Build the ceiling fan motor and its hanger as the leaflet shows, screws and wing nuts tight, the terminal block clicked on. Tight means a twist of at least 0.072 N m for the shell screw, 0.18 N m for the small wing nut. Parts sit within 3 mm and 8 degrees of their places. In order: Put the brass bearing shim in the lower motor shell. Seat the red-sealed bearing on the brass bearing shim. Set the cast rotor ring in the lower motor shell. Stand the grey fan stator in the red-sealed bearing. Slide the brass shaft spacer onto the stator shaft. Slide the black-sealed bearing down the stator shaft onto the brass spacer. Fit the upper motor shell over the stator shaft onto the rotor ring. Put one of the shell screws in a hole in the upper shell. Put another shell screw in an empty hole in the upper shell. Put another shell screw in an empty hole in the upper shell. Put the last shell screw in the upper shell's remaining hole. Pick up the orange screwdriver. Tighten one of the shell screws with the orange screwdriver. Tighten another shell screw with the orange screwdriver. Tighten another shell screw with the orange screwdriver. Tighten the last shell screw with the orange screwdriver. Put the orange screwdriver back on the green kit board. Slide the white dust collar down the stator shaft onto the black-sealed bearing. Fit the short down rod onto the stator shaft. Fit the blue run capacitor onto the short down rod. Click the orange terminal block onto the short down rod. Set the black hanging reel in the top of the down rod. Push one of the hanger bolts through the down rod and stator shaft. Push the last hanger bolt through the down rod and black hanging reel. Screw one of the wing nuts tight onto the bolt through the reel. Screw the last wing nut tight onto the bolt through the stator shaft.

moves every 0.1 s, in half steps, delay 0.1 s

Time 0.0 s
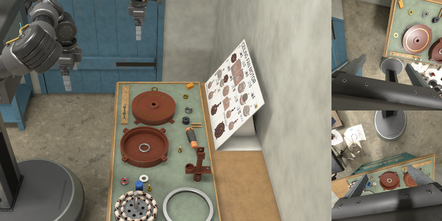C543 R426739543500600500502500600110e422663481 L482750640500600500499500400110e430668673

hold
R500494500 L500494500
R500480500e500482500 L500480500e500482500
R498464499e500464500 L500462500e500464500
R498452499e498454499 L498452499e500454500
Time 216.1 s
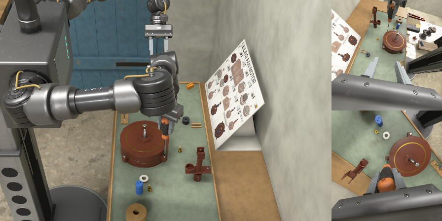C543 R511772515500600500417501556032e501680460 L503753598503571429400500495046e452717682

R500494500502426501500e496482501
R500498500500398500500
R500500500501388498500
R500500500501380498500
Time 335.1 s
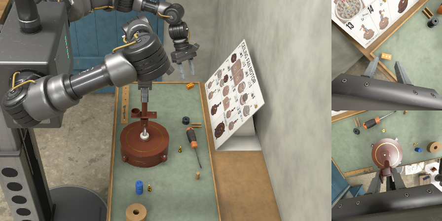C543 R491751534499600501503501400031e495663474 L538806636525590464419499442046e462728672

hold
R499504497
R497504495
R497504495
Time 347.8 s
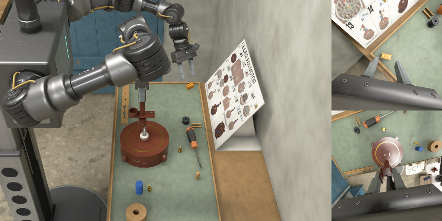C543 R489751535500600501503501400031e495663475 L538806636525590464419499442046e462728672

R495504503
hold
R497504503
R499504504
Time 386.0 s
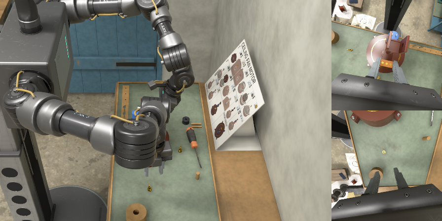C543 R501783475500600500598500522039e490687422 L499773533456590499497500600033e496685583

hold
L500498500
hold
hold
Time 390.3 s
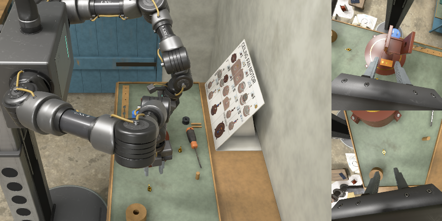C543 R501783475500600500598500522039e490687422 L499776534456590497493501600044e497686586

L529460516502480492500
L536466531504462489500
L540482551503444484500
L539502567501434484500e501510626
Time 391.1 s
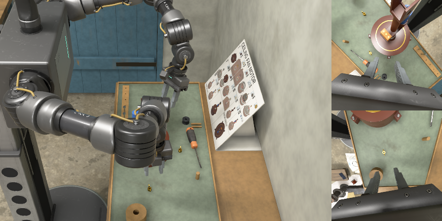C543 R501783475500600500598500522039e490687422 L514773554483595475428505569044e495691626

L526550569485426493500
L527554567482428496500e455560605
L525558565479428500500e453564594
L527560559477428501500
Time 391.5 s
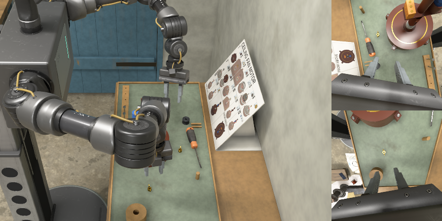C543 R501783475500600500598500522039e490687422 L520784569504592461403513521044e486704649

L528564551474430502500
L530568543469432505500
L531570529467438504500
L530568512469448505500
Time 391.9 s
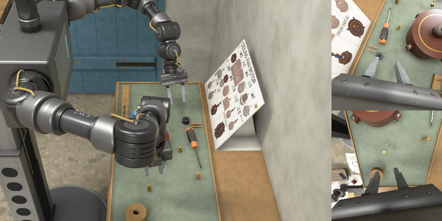C543 R501783475500600500598500522039e490687422 L526798579524583450405509469044e474722662

L527558496478462503500
L519538487487480502500
L511520485494492500500
hold
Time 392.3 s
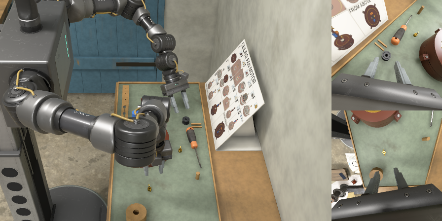C543 R501783475500600500598500522039e490687422 L531809579534577446416500446044e471731661

hold
hold
L501504498
L505512491
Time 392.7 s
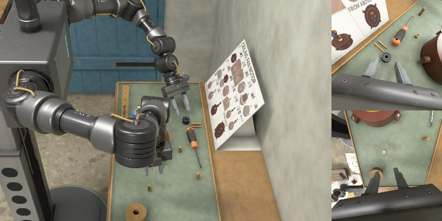C543 R501783475500600500598500522039e490687422 L531809578535577446416500446044e472732661

L509522484
L513530479e519514475
L514532477
L512526481
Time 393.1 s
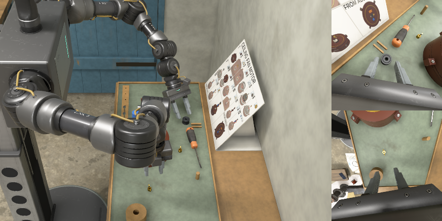C543 R501784475500600500598500522039e490687422 L533815574535577446416500446044e475735656

L508516488
L504508495
hold
hold
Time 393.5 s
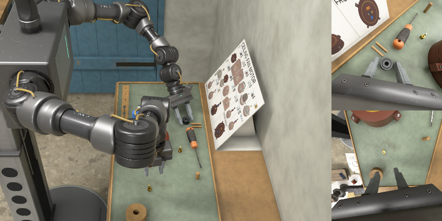C543 R501783475500600500598500522039e490687422 L535818572535577446416500446044e476737654

L500500500500500500497
hold
hold
L498500499500500500497
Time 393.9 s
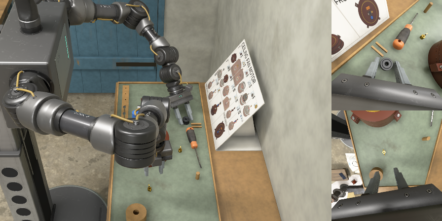C543 R501783475500600500598500522039e490687422 L535818572535577446416500446041e476737654

hold
L500500500500500500497
hold
L500500500500500500497
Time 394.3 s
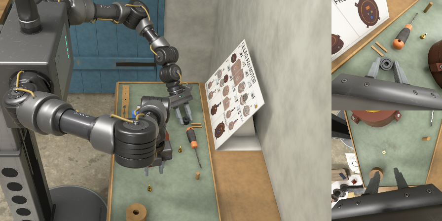C543 R501783475500600500598500522039e490687422 L535818572535577446416500446035e476737654

hold
L500500500500500500497
hold
L500500500500500500497
L500498500
L500494500
L500486500501502498500
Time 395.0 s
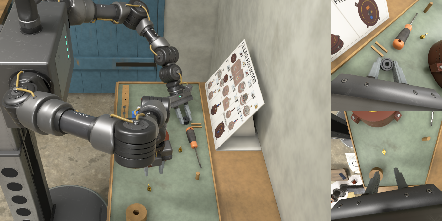C543 R501783475500600500598500522039e490687422 L535818572535577446416500446031e476737654

L498472499503508497500
L496458499505514491500
L494446494510530482500
L489438490515546473500
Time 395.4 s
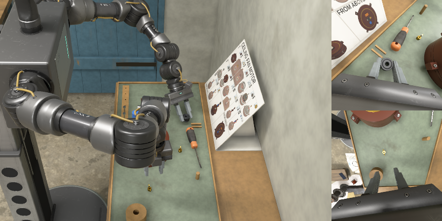C543 R501783475500600500598500522039e490687422 L534811572534576445412506453031e476731656

L486434485517556466500
L480434483517560461500e510444507
L476436477517560461500e508446507
L474436477517560461500
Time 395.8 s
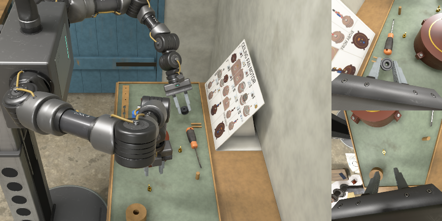C543 R501783475500600500598500522039e490687422 L531797569530575441406533494031e478720658

L473436474517562461500
L473436474515562461500
L471440474514560458500
L469442473512560458500
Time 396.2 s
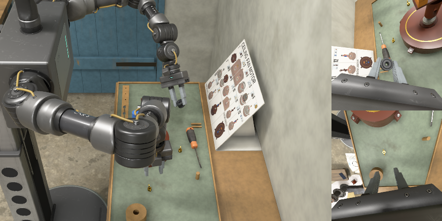C543 R501783475500600500598500522039e490687422 L525784563525574438427557538031e479711659

L467440471512560458500e505454497
Re501494504 L467440471512558458500e508452494
L466440468510560455500e504458493
L466444468508560454500e504458495
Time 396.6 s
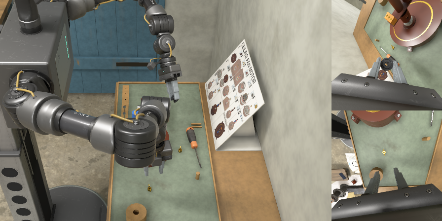C543 R501783475500600500598500522039e490686422 L518771557521572434472569567031e480702658

L464446467508558454500e505460491
L464442467507556454500
L462450469507558454500
L462446467505558451500
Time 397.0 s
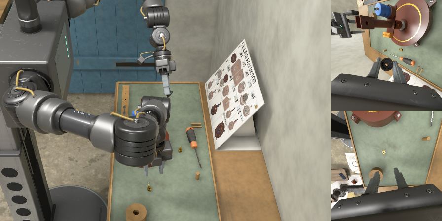C543 R501784475500600500598500522039e490686422 L510759550516570430526565571031e481694656

L461448464505556451500
L460448462505556451500
L460454462503556451500
L458460461501554452500e506470481
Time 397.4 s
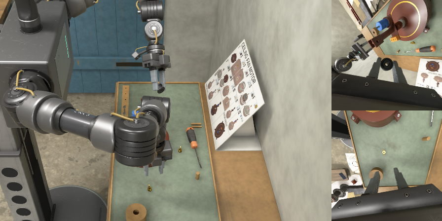C543 R501783475500600500598500522039e490686422 L502748543511568427573544552031e482687653

L456472461501554450500
L457490463501552452500
L466512470499546458500
L478528482498534468500
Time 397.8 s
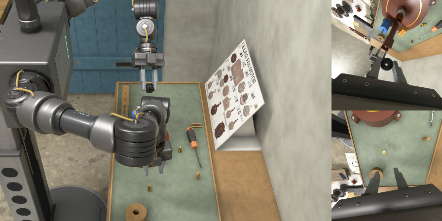C543 R501783475500600500598500522039e490686422 L493744535506565424598512518031e485686648

L490530493500520481500
L496522499501510492500
L498510499
hold
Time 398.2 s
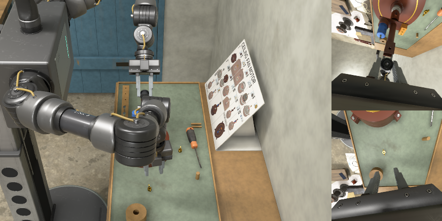C543 R501783475500600500598500522039e490686422 L491750533504565424600500505031e486690647

hold
hold
hold
hold
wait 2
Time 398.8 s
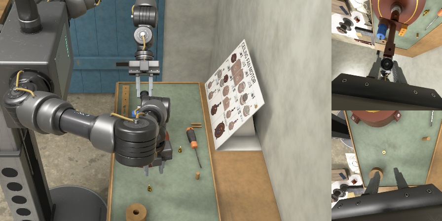C543 R501783475500600500598500522039e490686422 L491750533504564424600500505031e486690647

L500502500
L500504500
L500506500
L500508500
L500510500
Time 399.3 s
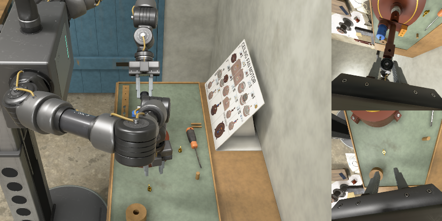C543 R501783475500600500598500522039e490686422 L491751533504564424600500505031e486691647

L500510500
L500510500500498500500
L500510500
L500512500
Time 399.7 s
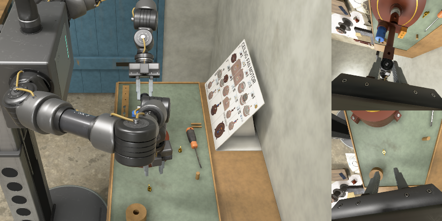C543 R501783475500600500598500522039e490686422 L491753533504564424600500506031e487693647

L500512500
L500510500
L500510500
L500512500
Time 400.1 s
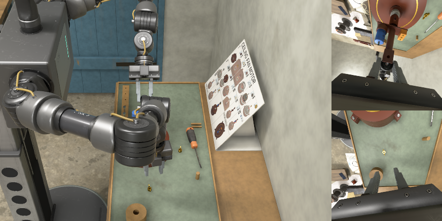C543 R501783475500600500598500522039e490686422 L491755533504564424600500506031e487695647

L500512500
L500510500
L500510500
L497510501
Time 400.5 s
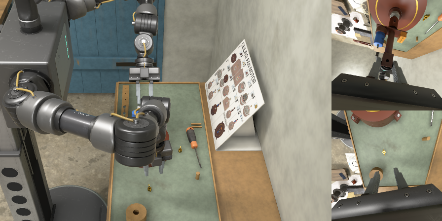C543 R501783475500600500598500522039e490686422 L491758533504564424600500506031e487697647

L497508501e500502500
L500506500
hold
hold
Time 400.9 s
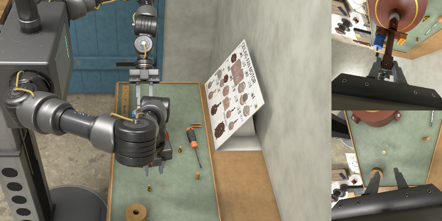C543 R501783475500600500598500522039e490686422 L491759533504565424600500506031e487697646

hold
R500500500500500500495 L498500499500500500513
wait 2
R500500500500500500495
hold
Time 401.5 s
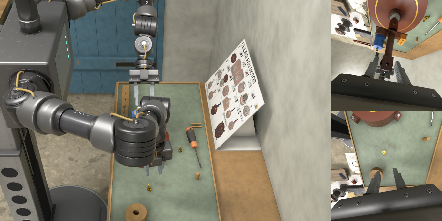C543 R501783475500600500598500522029e490686422 L491759533504565424600500506044e487698646

hold
R497508503 L501498504
R494522511 L499492510
R493546523 L498484518
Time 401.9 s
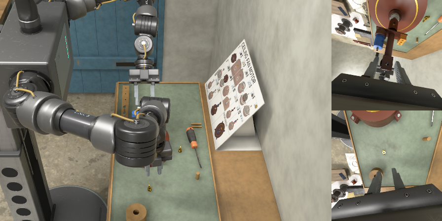C543 R500786476500600500598500522029e490688423 L491759534504565424600500506044e487697647

R489572534 L499476529
R488588538 L502472547504498501500
R490588530 L504474564513494506500
R491572520 L501490580524490512500e466442533
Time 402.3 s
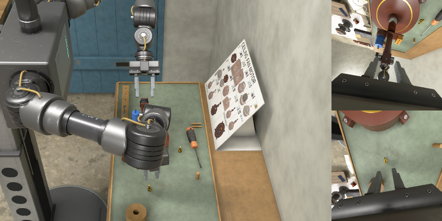C543 R498803483499600500598501522029e496702431 L491753543505567426600501508044e481691655

R495550509 L495516595535486515500e470440522
R499524502 L482544595541482517500e483456507
L467570588544478519500e502472488
L455590576547476517500e526486460
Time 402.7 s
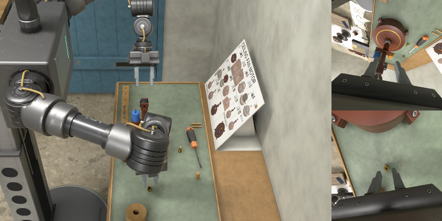C543 R498809484500600500598500522029e497707433 L488761563504585448597509522044e477682657

R500500500 L445602560548474515500e548498429
L440606542548474513500e568510394
L437606526547474511500e578526361
L441600513544476508500
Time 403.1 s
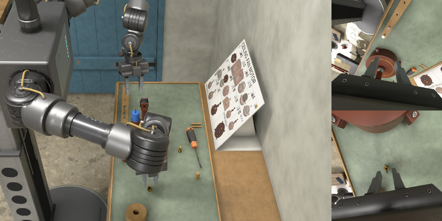C543 R498809484500600500598500522029e497707433 L476783573501598480590508543044e490684638

L451588501537480503500
L467568498525486502500
L482544498512494502500
L491522501506498500500
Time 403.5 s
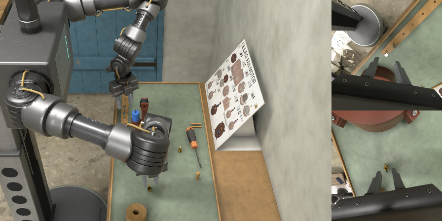C543 R498810484500600500598500522029e497707433 L468798573500600499584500553044e498695615

hold
L498502499500500500500
L501500498
hold
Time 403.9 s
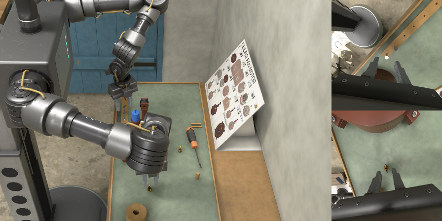C543 R498810484500600500598500522029e497707433 L468800573500600500584500554044e498696613

hold
hold
L500502500500500500497
L500508500
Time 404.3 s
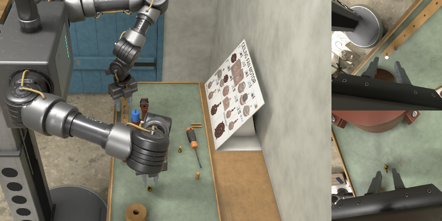C543 R498809484500600500598500522029e497707433 L468800573500600500584500554044e498696613

L500516500
L500524500500500500497
L500532500
L500534500500500500497
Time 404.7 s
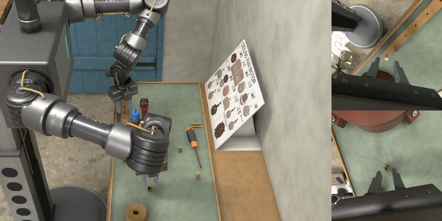C543 R498810484500600500598500522029e497707433 L468805573500600500584500554038e499701613

L500526500
L500514500500500500497
L500506500e499500496
L500502500500500500497
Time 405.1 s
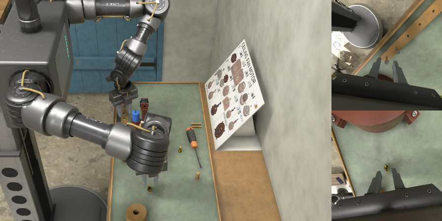C543 R498810484500600500598500522029e497707433 L468809573500600500584500554032e499705613

hold
L500498500500500500497
hold
L500500500500500500497
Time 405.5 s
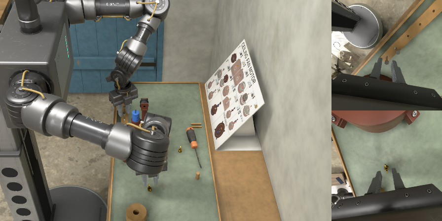C543 R498810484500600500598500522029e497707433 L468809573500600500584500554026e499704613

L500500500500500500474
hold
hold
hold
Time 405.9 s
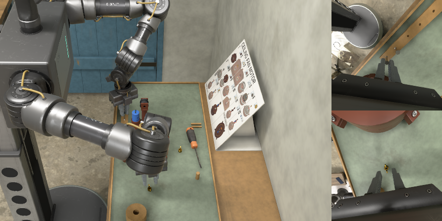C543 R498810484500600500598500522029e497707433 L468809573500600500584500554011e499704613

L500496500
L500490500
L500480500
L500468500498500499500
L501460498490502499500
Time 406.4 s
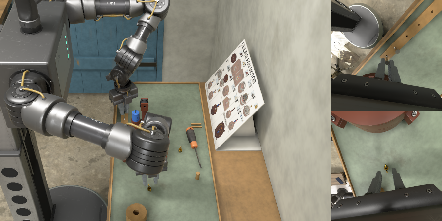C543 R498810484500600500598500522029e497707433 L468806573500600500584500554011e499700613

L504456495477508499500
L509458490461514498500
L520462490445518495500
L531470487434520491500
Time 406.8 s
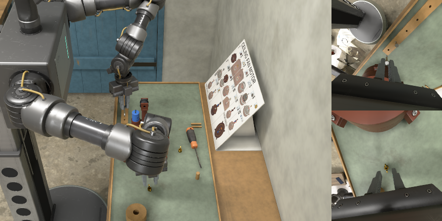C543 R498810484500600500598500522029e497707433 L470797571501598479588509546011e491700640

L540478486429520486500e367584697
L545486485428518483500e366586648
L549490480426516480500e383584601
L550494476428514477500
